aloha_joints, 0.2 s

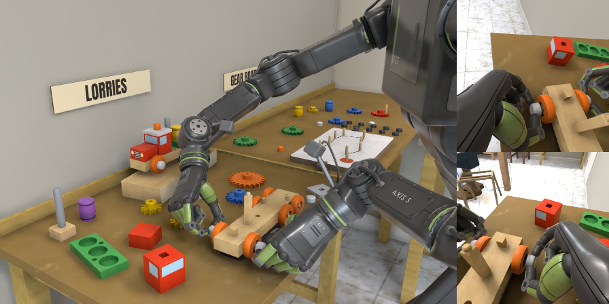R joints 63 8 -90 57 120 -44 -25, 449 127 826, -50 31 -81, 49 87 3, 8, tips 17 30 106, 18 62 108, 6 45 63, -10 43 56, -22 42 51. L joints 13 52 -70 131 -22 -82 162, 357 177 826, 58 -48 -66, -47 -86 21, 8, tips 18 -30 107, 18 -62 108, 6 -44 68, -10 -42 60, -22 -40 55. Torso joints 456. Base. Camera 365 832 1244, 7 -94 -34, -100 -8 1
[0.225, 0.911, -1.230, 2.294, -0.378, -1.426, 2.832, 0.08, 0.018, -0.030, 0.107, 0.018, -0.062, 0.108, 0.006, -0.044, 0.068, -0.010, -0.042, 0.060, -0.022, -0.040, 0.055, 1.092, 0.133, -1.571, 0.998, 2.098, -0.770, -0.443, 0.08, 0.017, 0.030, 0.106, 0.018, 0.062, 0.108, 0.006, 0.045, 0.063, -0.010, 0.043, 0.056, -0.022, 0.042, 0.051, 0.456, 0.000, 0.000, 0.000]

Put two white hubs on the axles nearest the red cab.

[0.198, 0.894, -1.187, 2.286, -0.375, -1.417, 2.802, 0.05, 0.018, -0.031, 0.106, 0.019, -0.058, 0.106, 0.006, -0.044, 0.067, -0.010, -0.042, 0.060, -0.021, -0.040, 0.055, 1.092, 0.135, -1.578, 1.010, 2.093, -0.761, -0.431, 0.00, 0.016, 0.033, 0.104, 0.019, 0.056, 0.106, 0.006, 0.045, 0.063, -0.011, 0.042, 0.056, -0.022, 0.042, 0.051, 0.456, 0.000, 0.000, 0.000]
